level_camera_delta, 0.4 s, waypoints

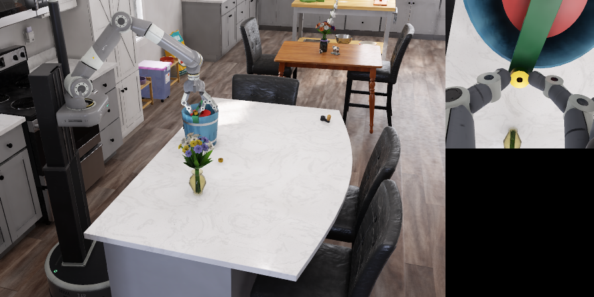R -162 985 2379, 0 100 0, 100 0 8, 21, tips 0 -24 175, 30 113 167, 0 21 178, -30 112 167. Base. Camera 1234, -1 46 89, 100 1 0

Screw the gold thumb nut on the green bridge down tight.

R499499499500598500485t500508498i500494505m500486495r500487508 B500500500
